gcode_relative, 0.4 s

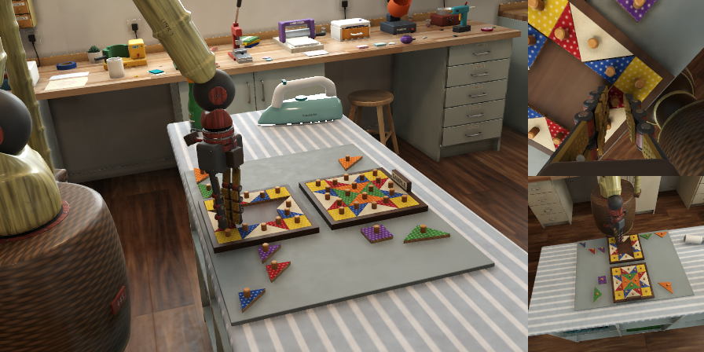R 396 169 46, 0 -1 -100, -43 -90 1, 21. Base. Camera 684 -797 597, -19 89 -42, 98 17 -7

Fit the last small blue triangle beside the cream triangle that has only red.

G91 G1 X0.2 Y-0.1 Z6.1 A0.0 B0.0 C0.0 S22.6
